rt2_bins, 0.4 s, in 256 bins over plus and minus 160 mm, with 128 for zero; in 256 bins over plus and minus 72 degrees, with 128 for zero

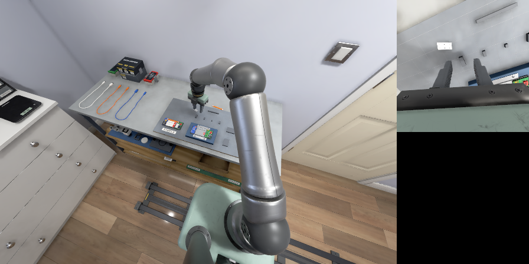R 532 372 71, 0 -1 -100, -27 -96 1, 40. Base. Camera -3 174 707, 50 18 -85, 34 -94 0

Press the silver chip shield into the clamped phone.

0 152 148 109 129 128 121 163 128 128 128
